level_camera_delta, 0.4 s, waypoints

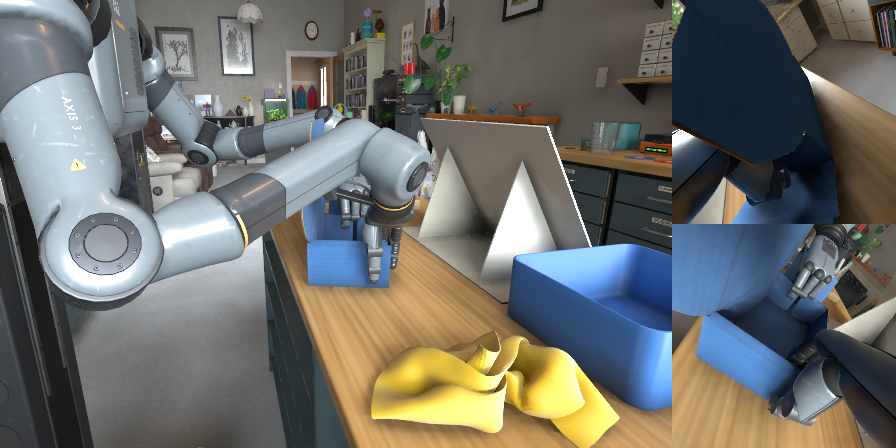R 62 267 661, -5 100 2, 10 -1 99, 18, tips 17 27 124, 25 61 125, 6 62 125, -16 83 121. L 22 256 872, 1 100 -9, -20 9 98, 0, tips 16 -44 106, 25 -58 109, 6 -45 63, -14 -43 56. Base. Camera 1096, 0 27 96, 100 1 0

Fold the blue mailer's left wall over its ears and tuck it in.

R500501500500500501482t505540481i498474488m500488495r502478500 L501502500500500500500t508481486i499519486m500500500r500500500 B500500501
